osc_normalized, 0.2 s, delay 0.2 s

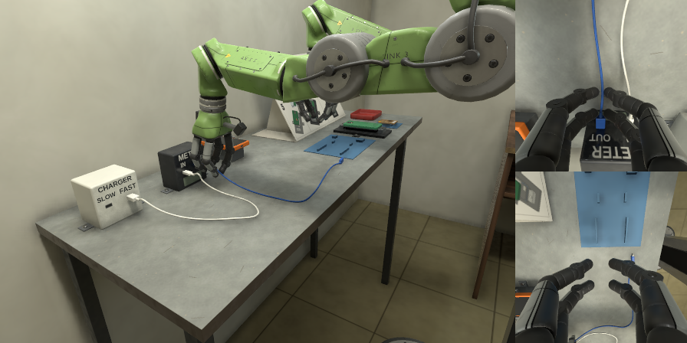R 465 -166 121, 0 0 -100, -100 2 0, 22, tips 18 -19 147, 18 19 146, -18 19 146, -18 -19 147. L 594 142 48, 15 -1 -99, 1 100 -1, 6, tips 19 11 146, 18 -11 147, -18 -12 147, -18 12 147. Base. Camera 59 685 343, 55 -74 -38, -82 -57 -5

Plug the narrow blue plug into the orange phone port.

[-0.207, -0.004, -0.136, 0.002, 0.000, 0.088, 0.69, 0.000, 0.000, 0.000, 0.000, 0.000, 0.000, 0.000, 0.000, 0.000, 0.000, 0.000, 0.000, -0.002, 0.000, 0.001, 0.000, 0.000, 0.000, 0.59, 0.000, 0.000, 0.000, 0.000, 0.000, 0.000, 0.000, 0.000, 0.000, 0.000, 0.000, 0.000, 0.000, 0.000, 0.000]
